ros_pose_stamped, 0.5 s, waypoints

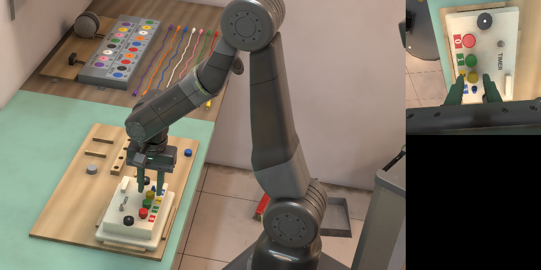R 418 65 100, 0 0 -100, 87 50 0, 33. Base. Camera -423 990 1107, 50 -66 -56, -76 -64 8
pose: {position: {x: 0.4184, y: 0.0646, z: 0.0997}, orientation: {x: -0.500, y: -0.866, z: 0.000, w: 0.001}}
gripper: {position: 0.0335}
base: {forward: 0.0000, left: 0.0000, turn_left: 0.000}

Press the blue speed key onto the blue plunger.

pose: {position: {x: 0.4490, y: -0.0157, z: 0.1183}, orientation: {x: -0.500, y: -0.866, z: 0.000, w: 0.001}}
base: {forward: -0.0001, left: 0.0001, turn_left: 0.000}
